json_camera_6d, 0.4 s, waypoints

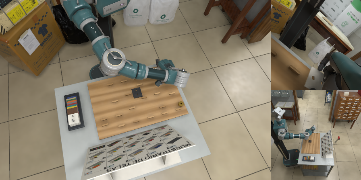R 140 -107 1053, -10 20 98, -36 -92 15, 28, tips 17 18 107, 16 77 108, 6 45 63, -10 42 57, -21 41 51. Base. Camera 946, 3 -43 -90
{"arm": {"position": [0.140, -0.107, 1.053], "rotation": [-0.929, 0.333, -0.161, -0.357, -0.922, 0.151], "gripper": 0.028, "thumb": [0.017, 0.018, 0.107], "index": [0.016, 0.077, 0.108], "middle": [0.006, 0.045, 0.063], "ring": [-0.010, 0.042, 0.057], "little": [-0.021, 0.041, 0.051]}, "base": [0.000, 0.000, 0.000]}

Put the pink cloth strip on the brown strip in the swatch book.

{"arm": {"position": [0.139, -0.112, 1.041], "rotation": [-0.929, 0.333, -0.162, -0.357, -0.922, 0.151], "gripper": 0.013, "thumb": [0.016, 0.026, 0.105], "index": [0.017, 0.066, 0.105], "middle": [0.006, 0.045, 0.063], "ring": [-0.010, 0.043, 0.056], "little": [-0.021, 0.041, 0.051]}, "base": [0.000, 0.000, 0.000]}
